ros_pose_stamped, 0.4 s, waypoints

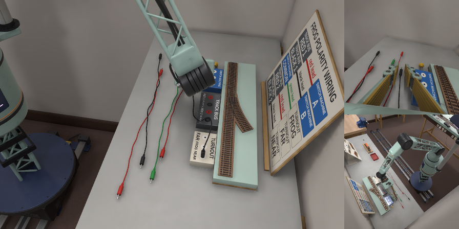R 566 629 907, -57 62 -55, 73 68 0, 24. Base. Camera 1155 -53 1595, -49 48 -73, 70 72 0
pose: {position: {x: 0.5660, y: 0.6291, z: 0.9068}, orientation: {x: -0.352, y: -0.806, z: -0.192, w: 0.436}}
gripper: {position: 0.0236}
base: {forward: 0.0000, left: 0.0000, turn_left: 0.000}

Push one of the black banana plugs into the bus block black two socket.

pose: {position: {x: 0.5664, y: 0.6279, z: 0.8887}, orientation: {x: -0.369, y: -0.798, z: -0.201, w: 0.432}}
gripper: {position: 0.0174}
base: {forward: 0.0003, left: -0.0003, turn_left: 0.000}
